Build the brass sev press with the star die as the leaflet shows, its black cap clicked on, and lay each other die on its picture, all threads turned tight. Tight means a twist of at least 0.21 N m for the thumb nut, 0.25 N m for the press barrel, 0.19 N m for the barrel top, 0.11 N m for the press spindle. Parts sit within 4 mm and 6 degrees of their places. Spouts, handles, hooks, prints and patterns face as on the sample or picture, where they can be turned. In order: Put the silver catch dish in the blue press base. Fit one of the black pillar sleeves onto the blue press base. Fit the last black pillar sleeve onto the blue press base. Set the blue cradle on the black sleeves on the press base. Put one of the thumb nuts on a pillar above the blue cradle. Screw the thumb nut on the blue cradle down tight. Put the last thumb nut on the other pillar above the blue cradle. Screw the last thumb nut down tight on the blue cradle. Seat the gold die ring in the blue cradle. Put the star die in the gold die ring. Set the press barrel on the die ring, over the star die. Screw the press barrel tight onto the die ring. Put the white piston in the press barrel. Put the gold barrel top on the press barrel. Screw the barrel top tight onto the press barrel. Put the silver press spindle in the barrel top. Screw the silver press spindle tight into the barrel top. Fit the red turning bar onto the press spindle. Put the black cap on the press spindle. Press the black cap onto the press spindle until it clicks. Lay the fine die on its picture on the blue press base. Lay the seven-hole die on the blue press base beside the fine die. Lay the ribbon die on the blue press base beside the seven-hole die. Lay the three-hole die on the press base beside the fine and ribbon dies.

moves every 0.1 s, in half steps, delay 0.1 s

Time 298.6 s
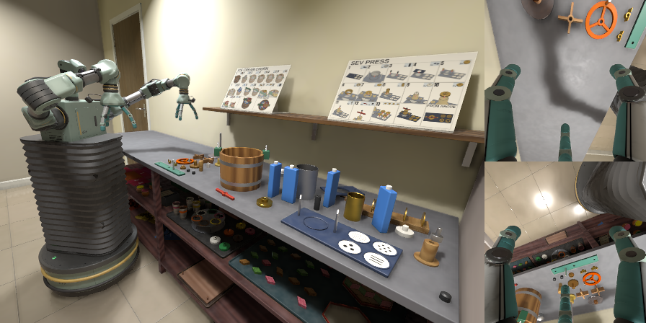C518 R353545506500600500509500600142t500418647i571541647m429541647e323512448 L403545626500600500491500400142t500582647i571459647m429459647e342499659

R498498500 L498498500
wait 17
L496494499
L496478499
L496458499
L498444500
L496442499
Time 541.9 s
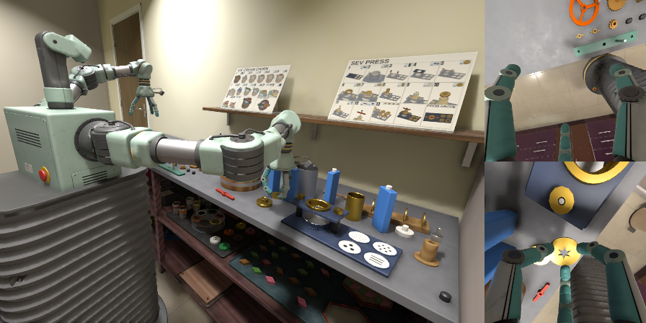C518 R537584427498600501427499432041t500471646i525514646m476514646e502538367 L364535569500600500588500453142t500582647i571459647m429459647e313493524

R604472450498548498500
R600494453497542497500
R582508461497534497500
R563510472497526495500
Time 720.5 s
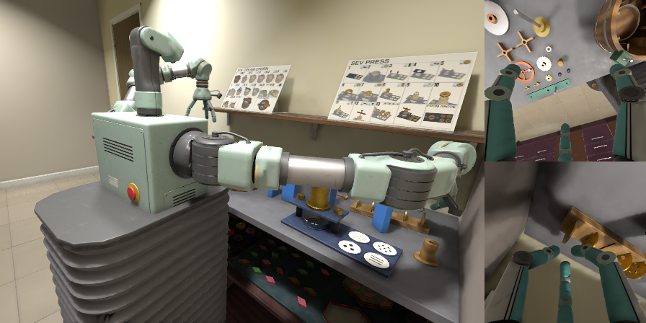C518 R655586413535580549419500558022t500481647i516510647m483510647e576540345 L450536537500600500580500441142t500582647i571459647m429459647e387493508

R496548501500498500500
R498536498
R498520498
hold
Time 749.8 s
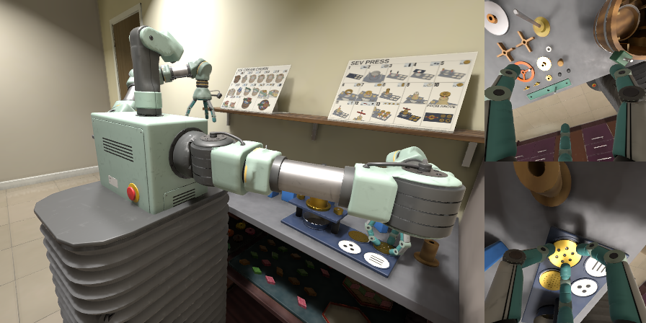C518 R607602382500600500418500443034t500474646i523514645m481511644e568540324 L450536537500600500580500441142t500582647i571459647m429459647e387493508

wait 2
Rt500501499i497498499m499500500
Rt500499500i499499500m497502502
R496490501t500497501i502501501m494503503
R496476501t500496501i503501501m493504502
R497466503500502502500m493504502
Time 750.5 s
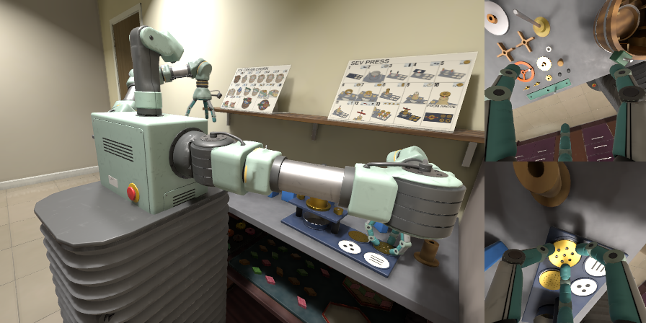C518 R607602382500600500418500443038t500472646i524514646m478513646e568540324 L450535537500600500580500441142t500582647i571459647m429459647e387493508

R496458501m497502500
R496464501
hold
R498490498
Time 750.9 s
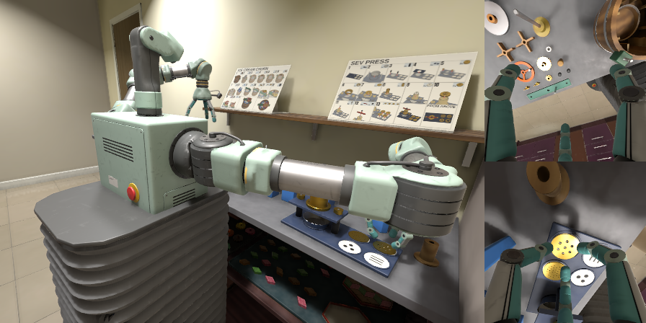C518 R607596383499600500417500444044t500470646i526515646m474515646e568539324 L450536537500600500580500441142t500582647i571459647m429459647e387493508

hold
hold
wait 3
R496510501
R494524501
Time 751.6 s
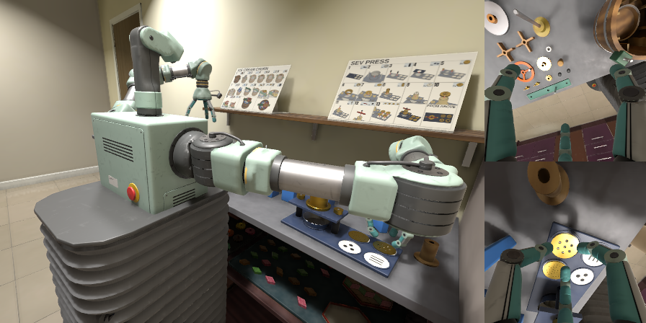C518 R607595383499600500417500444044t500470646i526515646m474515646e568539324 L450536537500600500580500441142t500582647i571459647m429459647e387493508

R494530501
R496526501
R498514498
R496506499
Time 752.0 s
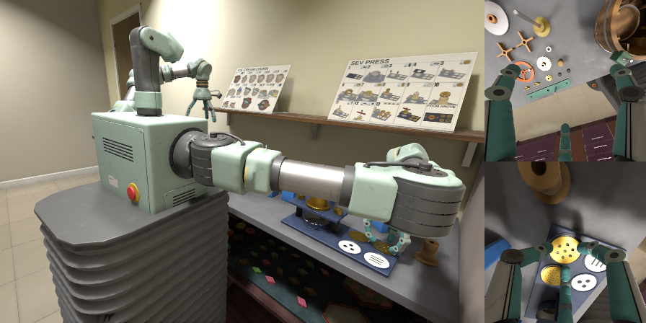C518 R607601383499600500417499444044t500470646i526515646m474515646e568540324 L450536537500600500580500441142t500582647i571459647m429459647e387493508

hold
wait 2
R498498500
R498502500
R498508500
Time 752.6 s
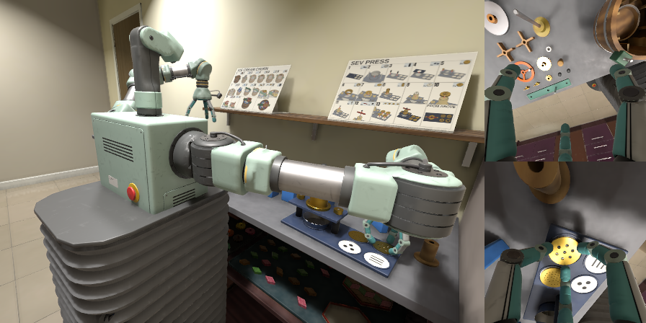C518 R607601383499600500417499444044t500470646i526515646m474515646e568540324 L450536537500600500580500441142t500582647i571459647m429459647e387493508

R498510498
R498508498
hold
R498508498m500499501
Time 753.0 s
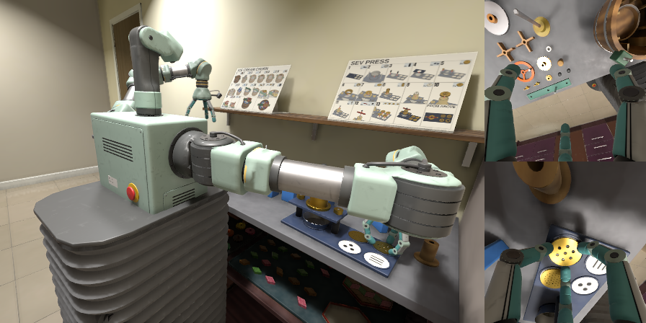C518 R607602383500600501417500444044t500470646i526515646m474515646e568540324 L450535537500600500580500441142t500582647i571459647m429459647e387493508

hold
Ri499500500
Rt500503499i494497498m504497499
Rt500505499i492496498m506496499
R500506498m505496498
R498502498
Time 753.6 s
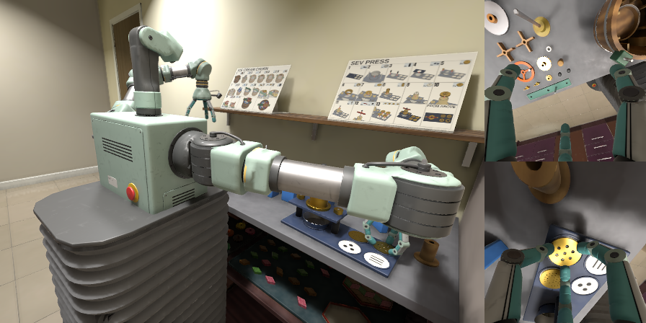C518 R606602383499600500417500444041t500472646i526514646m475514646e568540324 L450536537500600500580500441142t500582647i571459647m429459647e388493508

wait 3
R498500498
hold
hold
R498500500500510500500
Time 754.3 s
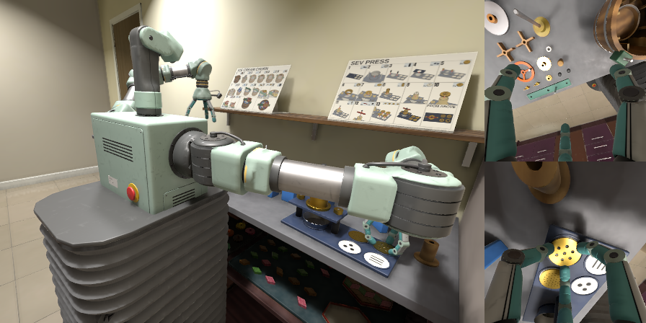C518 R606602383500600500417500444041t500472646i525514646m475514646e568540324 L450536537500600500580500441142t500582647i571459647m429459647e388493508

R498500500500520500500
R498500500500520500500
hold
hold
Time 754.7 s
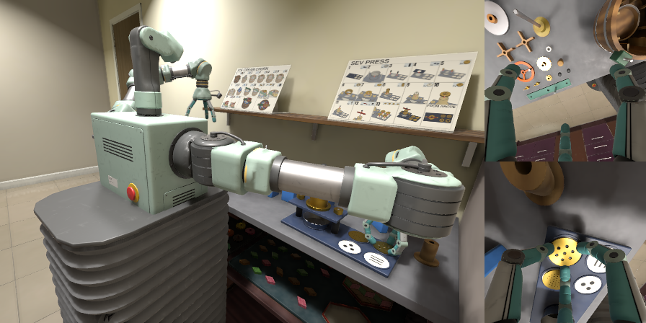C518 R607602383500600500413500451041t500472646i526514646m475514646e568540324 L450536537500600500580500441142t500582647i571459647m429459647e387493508

hold
Rt500503499i493497498
Rt500501500i496498499m503499500
Rt500497500i501501499m498501500
Rt500494501i504503501m495503501
Rt500493501i504504501m495504501
Rt500493501i505504501m494504501
Rt500492501m493505501
Rt500491502i505504501m493505502
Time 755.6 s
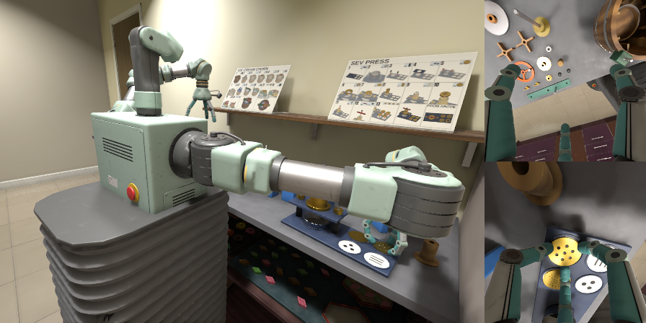C518 R607602383500600500412500452044t500471646i527515646m475514646e568540324 L450536537500600500580500441142t500582647i571459647m429459647e387493508

R500500498i505504501m496503501
Rt500501500m498501501
R498498498i505503501
R498488498i506503501
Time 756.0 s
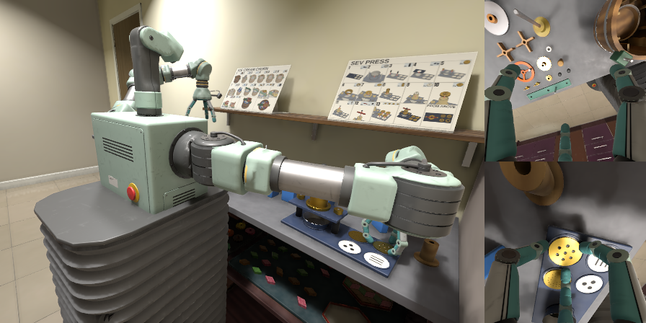C518 R607602383499600500412499452053t500463647i528517646m470518646e568540324 L450536537500600500580500441142t500582647i571459647m429459647e387493508

R498474498t500502500m498500501
R498458498t500501500
R498448498i499499500m501499500
R498448498i497498500
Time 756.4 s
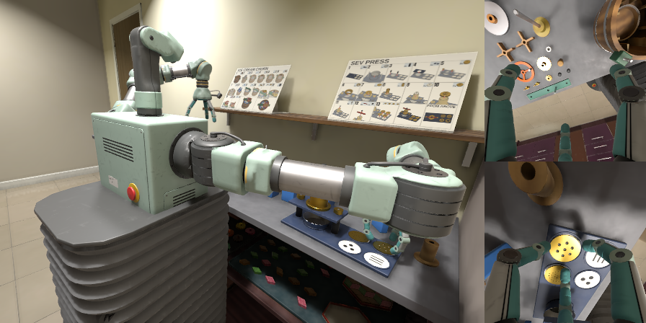C518 R607598383499600500412499452057t500465647i533520647m469518647e568540324 L450536537500600500580500441142t500582647i571459647m429459647e387493508

R498456498
R498470500
hold
hold
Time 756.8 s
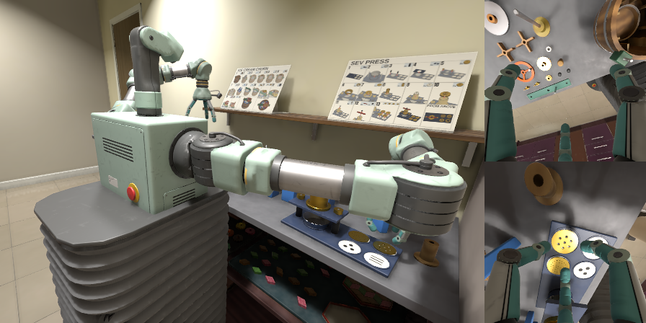C518 R607591383499600500412499452054t500465647i530518647m470517647e568539324 L450535537500600500580500441142t500582647i571459647m429459647e387493508

hold
hold
R516490500499524496500t500509500i492495500m509495500
R537482502498548492500t500512500i489494500m512493500
R558476503499570488500t500512500i489494500m512493500
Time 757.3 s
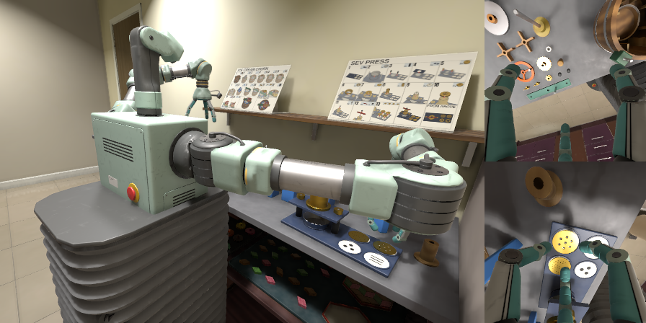C518 R608591383500600500409500458045t500470647i527516647m473515647e568539325 L450535537500600500580500441142t500582647i571459647m429459647e387493508

R566474504501578485500t500502499i497498499m504498498
R571474507507582484500t500506498i493496497m508496496
R574476510513584483500t500501499i498499499m503499499
R574478520521580483500t500505499i494497498m506496498
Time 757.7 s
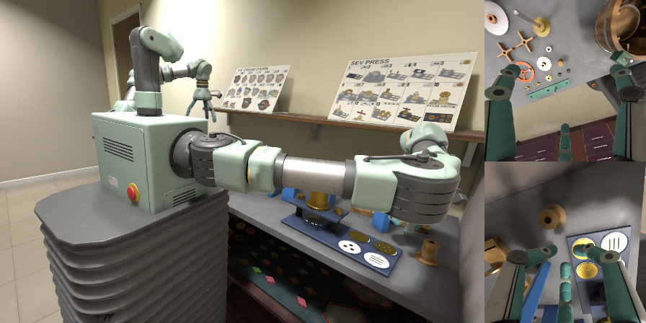C518 R620587384508600499400508503025t500479646i518511645m483510645e571538330 L450536537500600500580500441142t500582647i571459647m429459647e387493508

R577482532527572484500t500504499i495497498m505497498
R576484555536558488500m505497498
R572488574543544492500t500500501i501501502m497502502
R567490592550528495500i501501502m498501502
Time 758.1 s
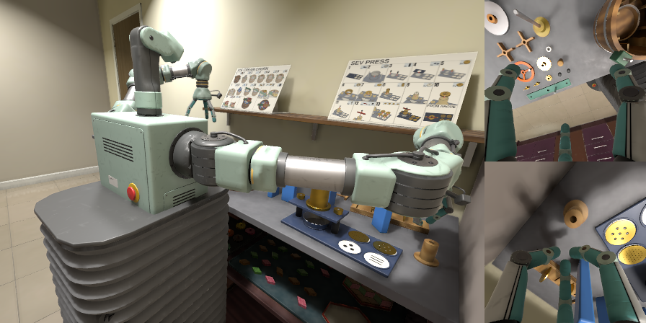C518 R634584391518598511411511545014t500483645i513508644m489507643e573538335 L450535537500600500580500441142t500582647i571459647m429459647e387493508

R561490599551516497500t500498502i503501503m495503503e515508558
R552490597548508495500t500501500i498499500m501499500
R545490590544502496500t500500501i501500501m498501501
R535492572536500496500
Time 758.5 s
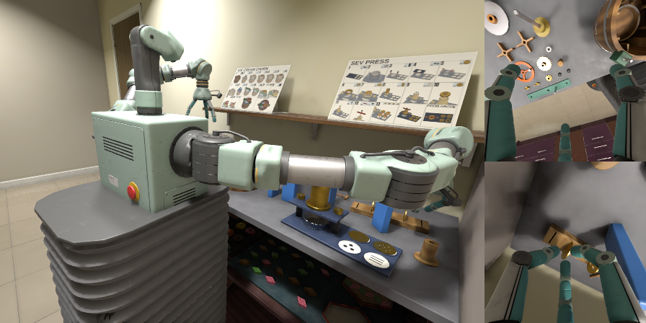C518 R645583408522591536417498555019t500482646i515509646m485509646e576539345 L450535537500600500580500441142t500582647i571459647m429459647e387493508

R525492556528498498500t500499500
R513492532518500498500
hold
hold
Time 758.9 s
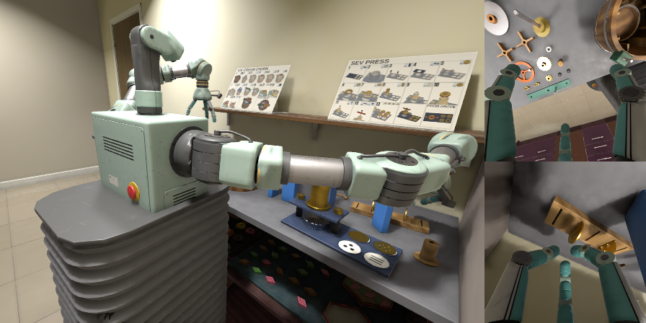C518 R650582418522584550416490554021t500481646i516509647m484509647e577542351 L450536537500600500580500441142t500582647i571459647m429459647e387493508

hold
hold
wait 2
R483510508500498500500
R472524514500496500500
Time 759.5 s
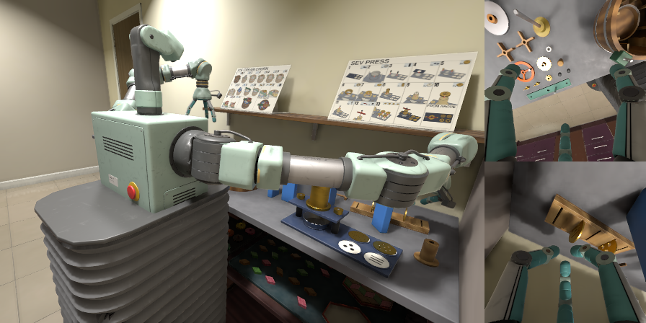C518 R650582418523583551417490554021t500481646i516509647m484509647e577542351 L450536537500600500580500441142t500582647i571459647m429459647e387493508

R469544517
R474554514
R483556508
R490546502
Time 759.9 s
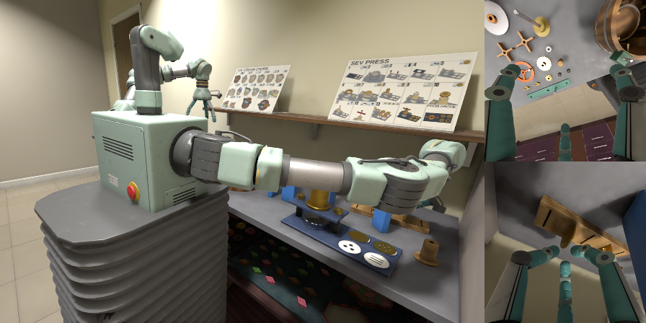C518 R646589420522583551416490553021t500481646i516509647m484509647e576545349 L450536537500600500580500441142t500582647i571459647m429459647e387493508

R496526499
R498508498500498498500
hold
hold
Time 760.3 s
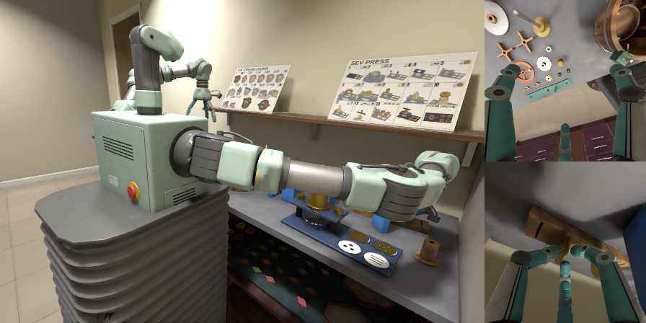C518 R646595421522583551416490553021t500481646i516509647m484509647e576548348 L450536537500600500580500441142t500582647i571459647m429459647e387493508

R496496501500500500500
Rt500504500i496498500m504498500
Ri495497500
Rt500504501m504497500
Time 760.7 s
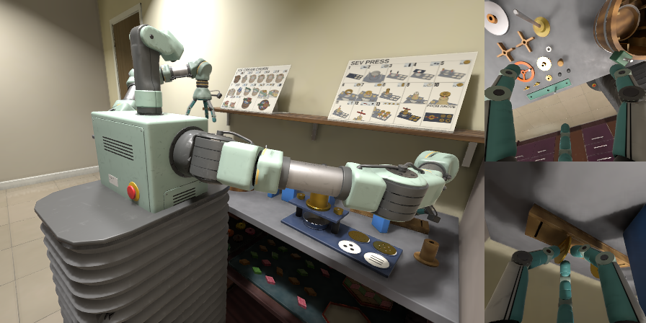C518 R646595421522583551415490552018t500483646i515508647m485509647e576548348 L450536537500600500580500441142t500582647i571459647m429459647e387493508

Rt500504500i495497499m505497500
Rt500505500i495497500
Rt500506500i495497500m505497500
Rt500505500i495497500m505497500
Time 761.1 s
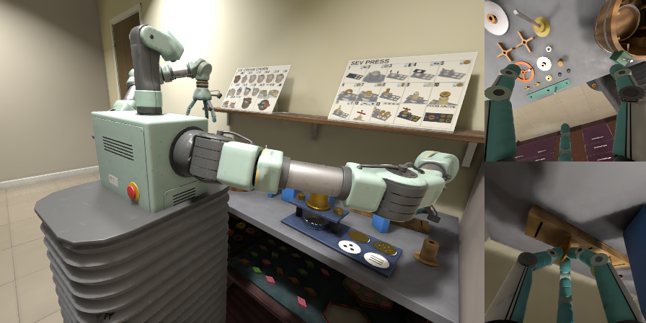C518 R646595421521583551415490552008t500487647i510506647m490506647e576548348 L450536537500600500580500441142t500582647i571459647m429459647e387493508

R498496498t500499499i499499499m505497499
Rt500504498i496497497m504497497
Rt500509495i490493493m509494493
Rt500515493i484491490m514491490
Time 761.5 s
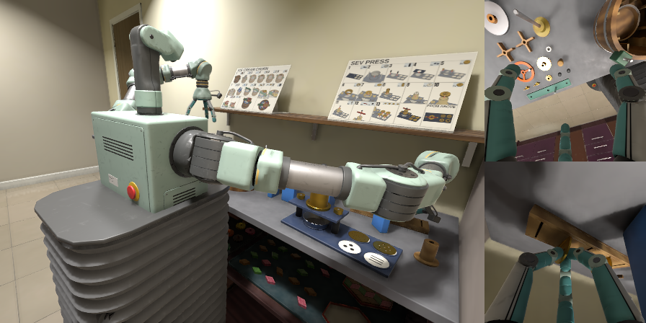C518 R646595421522583551415490552003t500488647i507504647m493504647e576548348 L450536537500600500580500441142t500582647i571459647m429459647e387493508

Rt500515493i483490489m515490489
Rt500514493
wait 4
R494494501
hold
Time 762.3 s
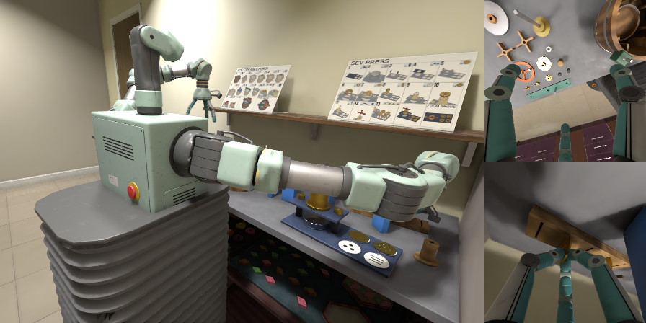C518 R646595421522583551415490552000t500490647i505504646m494504646e576548348 L450536537500600500580500441142t500582647i571459647m429459647e387493508

hold
hold
hold
hold
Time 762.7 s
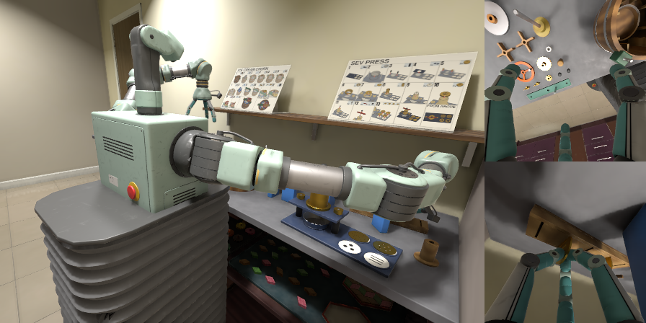C518 R645595421522583551415490552000t500490647i505504646m494504646e576547348 L450536537500600500580500441142t500582647i571459647m429459647e387493508

R497472497
R497448495500498498500
R495418487494492493500
R490402475491486486500m515491490
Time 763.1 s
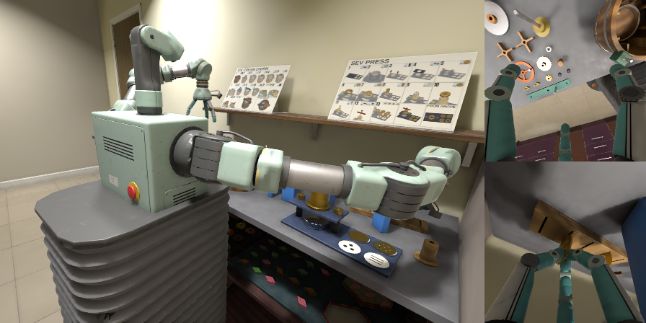C518 R645591421522583551415490552000t500490647i505504646m494504646e576546348 L450536537500600500580500441142t500582647i571459647m429459647e387493508

R480394455484476475500
R465396436478466466500
R447412418474456459500
R431430409474452455500
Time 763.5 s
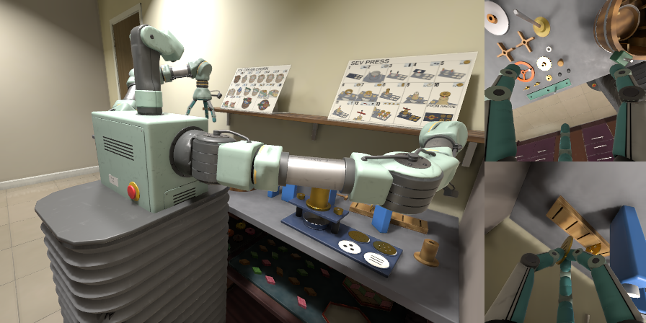C518 R642573413527584546408509538000t500490647i505504646m494504646e575540341 L450536537500600500580500441142t500582647i571459647m429459647e387493508

R416456406475448452500
R407474406479446453500
R403496407484444454500e419510368
R401512407488444456500e405514367
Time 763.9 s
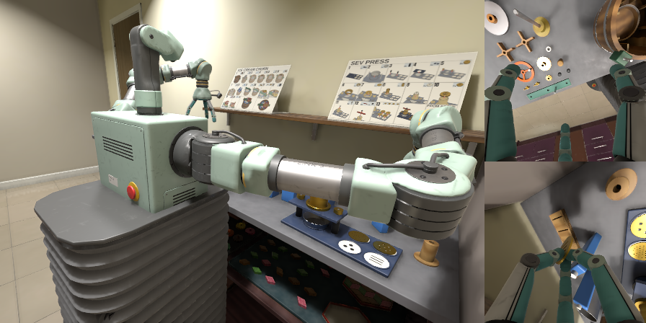C518 R629566396537582544408539506000t500490647i505504646m494504646e566538320 L450535537500600500580500441142t500582647i571459647m429459647e387493508

R402532411492442455500e390522373 Le508504500
R403542415496440456500e376524384
R406554418501440457500e372530395
R412560419503440458500e369540408
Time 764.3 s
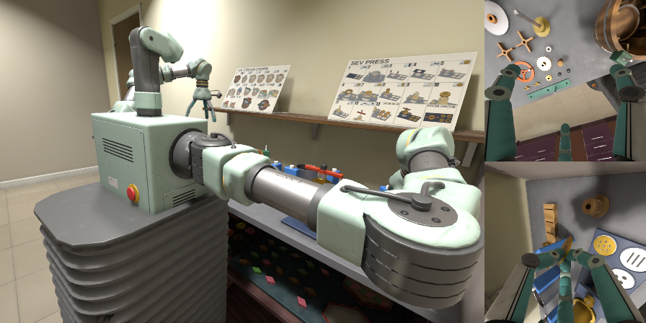C518 R612572381542573554426562474000t500490647i505504646m494504646e547541298 L450535537500600500580500441142t500582647i571459647m429459647e388493508

R419566424505442458500e373550426
R426568426505444460500e383566446
R431566431506448462500
R439562436506452464500
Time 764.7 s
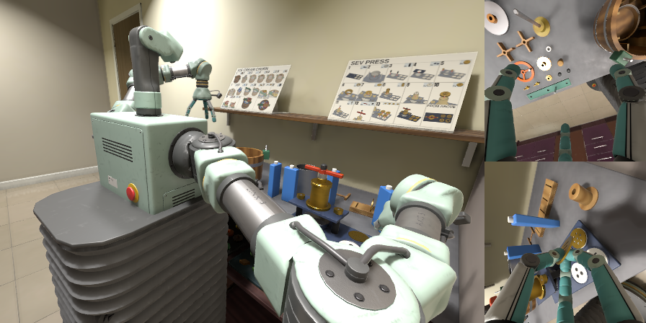C518 R598583368537562569455577455000t500490647i505504646m494504646e525549283 L450535537500600500580500441142t500582647i571459647m429459647e388493508

R449552448506460470500
R461538462505470476500
R476522477503480485500
hold
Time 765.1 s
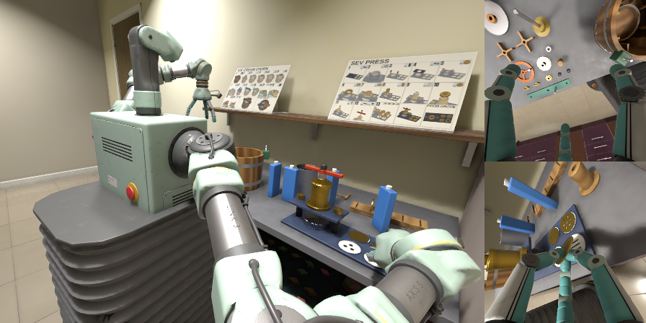C518 R590592360531553579480585451000t500490647i505504646m494504646e511561280 L450536537500600500580500441142t500582647i571459647m429459647e388493508

hold
hold
hold
hold
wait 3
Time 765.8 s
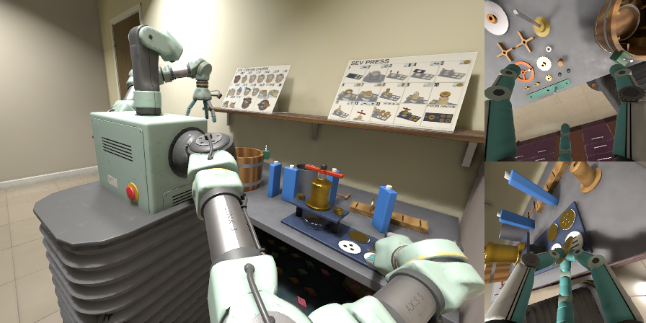C518 R589593359529552580483585450000t500490647i505504646m494504646e509563280 L450536537500600500580500441142t500582647i571459647m429459647e388493508

R500498498
hold
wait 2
R503504512505504497500
R508514525511508493500
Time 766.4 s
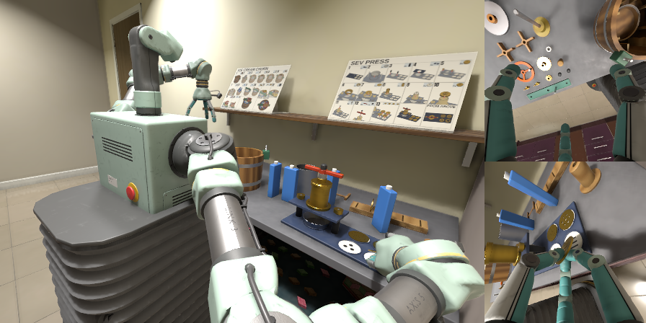C518 R590593359529552580483585451000t500490647i505504646m494504646e509563281 L450536537500600500580500441142t500582647i571459647m429459647e388493508

R512524534515510493500
R512528534515510493500
R507526523
R503524512505504497500e500530510
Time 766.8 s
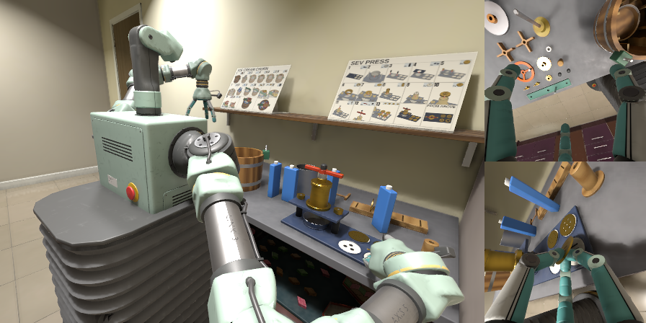C518 R592597365536545582484589458000t500490647i505504646m494504646e509569282 L450536537500600500580500441142t500582647i571459647m429459647e388493508

R501514504e499520506
hold
hold
R498498498
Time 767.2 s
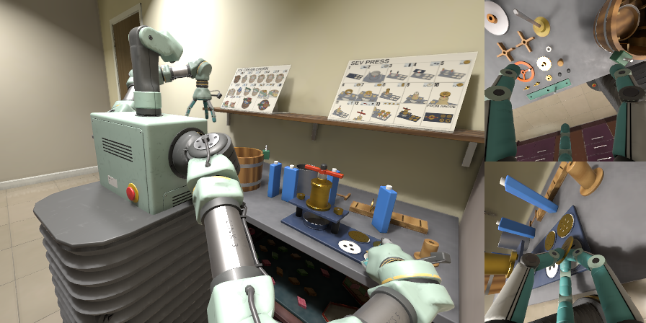C518 R593600366537543582484590460000t500490647i505504646m494504646e509573284 L450536537500600500580500441142t500582647i571459647m429459647e388493508

hold
Rt500510495i488492493m511493493
Rt500504499i496497498m504498498
Rt500499500i501500500m499500500
Rt500498500i502501500m498501500
Rt500497499i503502499m497501499
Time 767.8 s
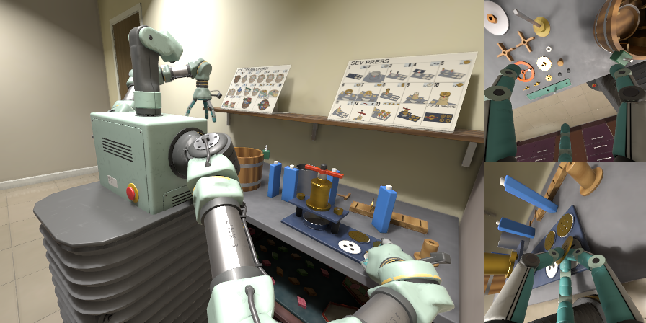C518 R592600366537543582484590460003t500488648i506505647m493505646e509573284 L450536537500600500580500441142t500582647i571459647m429459647e388493508

Rt500496499i503502499m497502499
Rt500495499i507503500m494503500
Rt500497500
Rt500499500
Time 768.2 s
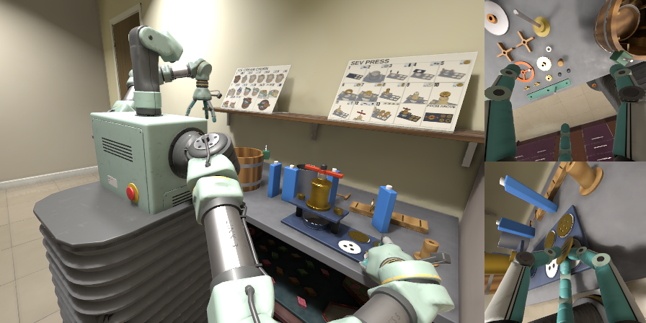C518 R592600366537543582484590460013t500484646i511507646m489507646e509573284 L450536537500600500580500441142t500582647i571459647m429459647e388493508

hold
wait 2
R498496498
R497496497
R495494495
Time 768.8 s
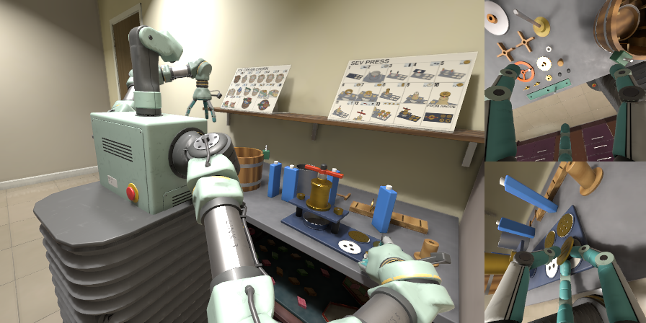C518 R592600366537543582484590460017t500483647i514509646m486509646e509573284 L450536537500600500580500441142t500582647i571459647m429459647e388493508

R494494493
R494496491
R493498489
R493500487
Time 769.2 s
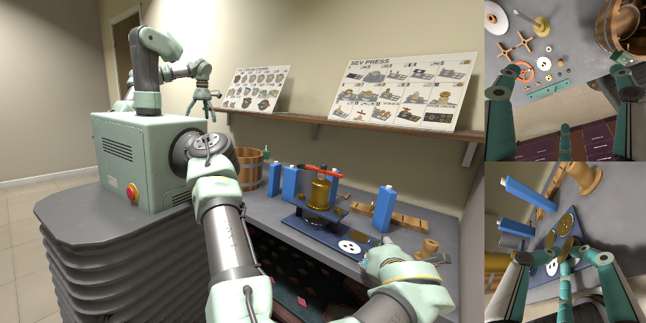C518 R592600365537543582484590460017t500483647i514509646m486509646e508573283 L450536537500600500580500441142t500582647i571459647m429459647e388493508

R493500487
R493502485
R493500485
R490496484
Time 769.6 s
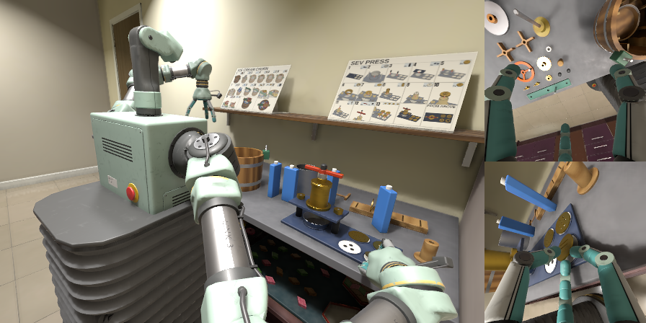C518 R591600363537543582484590460017t500483647i514509646m486509646e506573283 L450536537500600500580500441142t500582647i571459647m429459647e388493508

R490488484
R490482484
R493472485
R493466485
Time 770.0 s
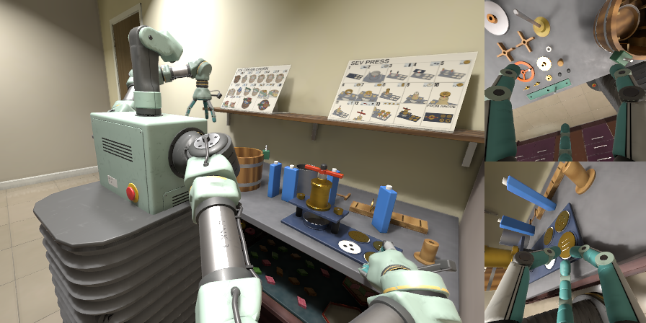C518 R590599360537543582484590460017t500483647i514509646m486509646e504573282 L450536537500600500580500441142t500582647i571459647m429459647e388493508

R493464487
R493466489
R495476495
hold
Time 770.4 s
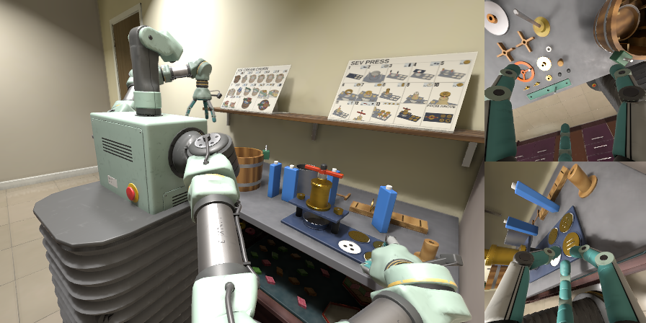C518 R589594358537543582484590460017t500483647i514509646m486509646e503570281 L450536537500600500580500441142t500582647i571459647m429459647e388493508

hold
hold
hold
R503484534488492492500t500498500i502501500m498501500e533482501
R509470570476482483500
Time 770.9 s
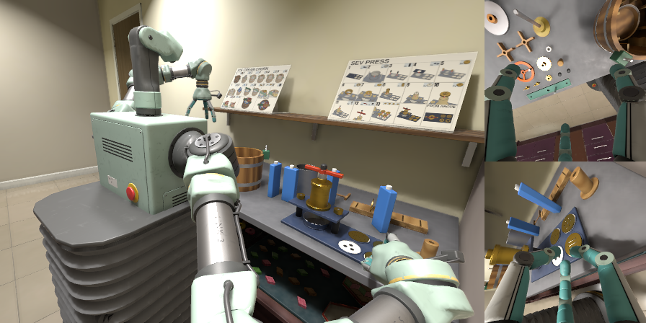C518 R589593358537543582484590460017t500483647i514509646m486509646e503569281 L450536537500600500580500441142t500582647i571459647m429459647e388493508

R514456608465472473500
R515454624461468470500
R517452631459464470500e645412544
R519452633457464471500e651418563
